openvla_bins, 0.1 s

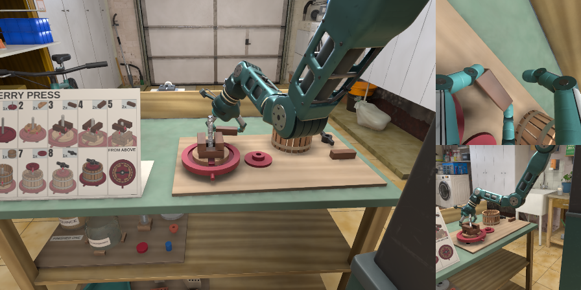R 34 -83 929, 6 37 93, 90 -43 12, 75, tips 0 -52 152, 29 17 150, -45 26 153. Base. Camera 458, 0 -88 -47

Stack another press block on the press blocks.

123 118 113 128 125 126 104 128 128 128 128 128 128 128 128 128 128 128 128
